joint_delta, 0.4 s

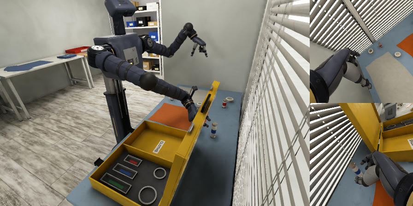R joints 72 -2 -120 65 -155 92 19, 661 -50 87, 86 6 -50, 8 -100 0, 29, tips 15 16 124, 15 77 125, 6 44 74, -10 40 66, -21 39 60. L joints 14 66 21 121 69 -98 20, 437 427 346, 0 0 -100, -100 0 0, 72, tips 15 12 123, 15 -106 124, 6 -44 75, -10 -40 66, -21 -39 60. Torso joints 752. Base. Camera 822 -791 622, -50 72 -48, 84 54 -7

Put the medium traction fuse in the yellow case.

R434491554379428428455501t500500500i500500500m500500500r500500499l500500500 L497498502500499500499499t500500500i500500500m500501500r500500500l500500501 T501
